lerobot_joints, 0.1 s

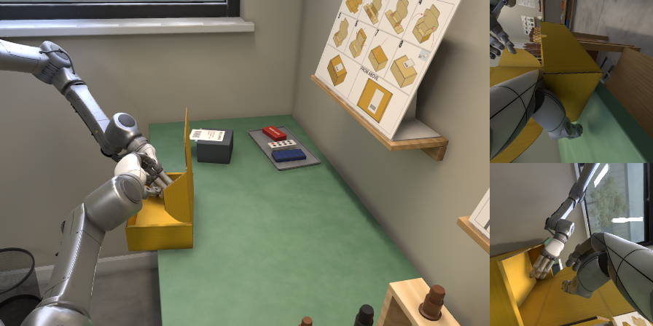R joints 37 52 -69 131 15 -17 -5, 494 13 967, 59 49 -64, -28 87 41, 29, tips 15 28 134, 25 74 136, 6 74 135, -11 74 131. L joints 36 65 -79 109 -21 -7 20, 568 188 823, 73 -8 -68, 11 99 0, 57, tips 13 -16 134, 25 -94 135, 7 -85 135, -11 -85 131. Torso joints 751. Base. Camera 446 -803 1495, 28 82 -51, 95 -30 3
{"right_j1.pos": 36.7, "right_j2.pos": 51.8, "right_j3.pos": -68.7, "right_j4.pos": 130.9, "right_j5.pos": 15.2, "right_j6.pos": -17.5, "right_j7.pos": -4.9, "right_grip.pos": 28, "right_thumb_x.pos": 14.9, "right_thumb_y.pos": 28.3, "right_thumb_z.pos": 134.3, "right_index_x.pos": 24.7, "right_index_y.pos": 73.6, "right_index_z.pos": 135.6, "right_middle_x.pos": 6.2, "right_middle_y.pos": 73.6, "right_middle_z.pos": 135.5, "right_ring_x.pos": -11.4, "right_ring_y.pos": 73.8, "right_ring_z.pos": 131.4, "left_j1.pos": 36.0, "left_j2.pos": 65.1, "left_j3.pos": -79.1, "left_j4.pos": 109.0, "left_j5.pos": -21.1, "left_j6.pos": -7.3, "left_j7.pos": 19.7, "left_grip.pos": 55, "left_thumb_x.pos": 13.0, "left_thumb_y.pos": -16.5, "left_thumb_z.pos": 133.7, "left_index_x.pos": 24.7, "left_index_y.pos": -94.1, "left_index_z.pos": 135.3, "left_middle_x.pos": 6.7, "left_middle_y.pos": -85.3, "left_middle_z.pos": 135.3, "left_ring_x.pos": -11.2, "left_ring_y.pos": -85.3, "left_ring_z.pos": 130.9, "t1.pos": 750.8, "forward.pos": 0.0, "left.pos": 0.0, "turn_left.pos": 0.0}

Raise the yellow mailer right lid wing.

{"right_j1.pos": 40.9, "right_j2.pos": 53.2, "right_j3.pos": -70.7, "right_j4.pos": 133.6, "right_j5.pos": 19.7, "right_j6.pos": -26.3, "right_j7.pos": -0.2, "right_grip.pos": 29, "right_thumb_x.pos": 14.4, "right_thumb_y.pos": 28.1, "right_thumb_z.pos": 133.9, "right_index_x.pos": 24.7, "right_index_y.pos": 73.7, "right_index_z.pos": 135.8, "right_middle_x.pos": 6.2, "right_middle_y.pos": 73.0, "right_middle_z.pos": 135.2, "right_ring_x.pos": -11.4, "right_ring_y.pos": 73.7, "right_ring_z.pos": 131.4, "left_j1.pos": 35.7, "left_j2.pos": 65.0, "left_j3.pos": -78.8, "left_j4.pos": 108.8, "left_j5.pos": -21.3, "left_j6.pos": -7.1, "left_j7.pos": 19.6, "left_grip.pos": 54, "left_thumb_x.pos": 13.4, "left_thumb_y.pos": -16.7, "left_thumb_z.pos": 133.5, "left_index_x.pos": 25.3, "left_index_y.pos": -92.1, "left_index_z.pos": 135.4, "left_middle_x.pos": 6.8, "left_middle_y.pos": -85.4, "left_middle_z.pos": 135.3, "left_ring_x.pos": -11.1, "left_ring_y.pos": -85.5, "left_ring_z.pos": 130.9, "t1.pos": 750.8, "forward.pos": -0.1, "left.pos": -0.1, "turn_left.pos": 0.0}
